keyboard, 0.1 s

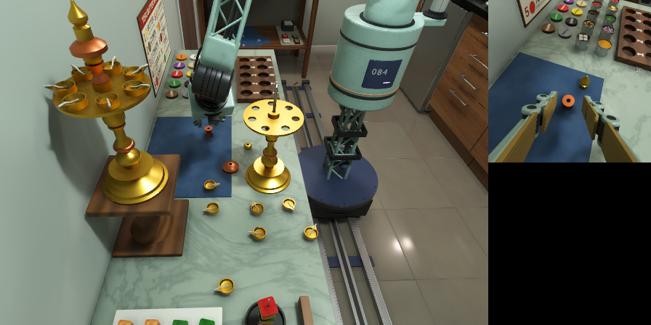R -117 628 848, -14 79 60, 97 -1 23, 52. Camera 726, 1 70 71, 100 -1 0

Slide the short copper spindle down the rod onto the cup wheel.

-
